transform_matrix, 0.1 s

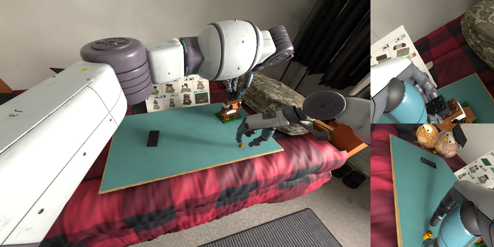R 553 -322 69, 6 10 -99, 50 86 12, 14, tips 21 34 153, 23 82 154, 9 55 93. L 777 -351 175, 1 -1 -100, -97 -23 -1, 25, tips 21 -34 153, 33 -80 154, 10 -80 154. Camera 263 -13 479, 73 -12 -68, -16 -99 0
right matrix: -0.863 0.501 0.064 0.553 0.506 0.857 0.101 -0.322 -0.004 0.120 -0.993 0.069; gripper: 0.014; thumb: 0.021 0.034 0.153; index: 0.023 0.082 0.154; middle: 0.009 0.055 0.093
left matrix: 0.228 -0.974 0.015 0.777 -0.973 -0.228 -0.015 -0.351 0.018 -0.011 -1.000 0.175; gripper: 0.025; thumb: 0.021 -0.034 0.153; index: 0.033 -0.080 0.154; middle: 0.010 -0.080 0.154

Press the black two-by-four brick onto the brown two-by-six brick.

right matrix: -0.863 0.502 0.064 0.553 0.506 0.857 0.102 -0.322 -0.004 0.120 -0.993 0.069; gripper: 0.015; thumb: 0.021 0.033 0.154; middle: 0.009 0.054 0.093
left matrix: 0.228 -0.974 0.016 0.777 -0.974 -0.228 -0.006 -0.352 0.010 -0.014 -1.000 0.173; gripper: 0.010; thumb: 0.025 -0.069 0.140; index: 0.032 -0.063 0.149; middle: 0.008 -0.063 0.147
